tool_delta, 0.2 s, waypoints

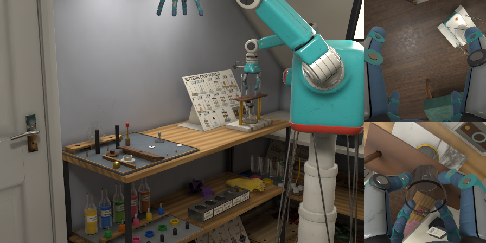R 360 422 2482, 0 100 0, 82 0 57, 50, tips 0 -32 123, 32 0 123, 0 32 123, -32 0 123. L -8 29 1663, 0 100 0, 24 0 97, 126, tips 0 73 123, 73 0 123, 0 -73 123, -73 0 123. Base. Camera 1493, 0 24 97, 100 0 0

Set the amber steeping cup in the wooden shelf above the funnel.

R500499504500500500485t500511497i483499495m501483495r516499495 L500500500m500500500 B500500500
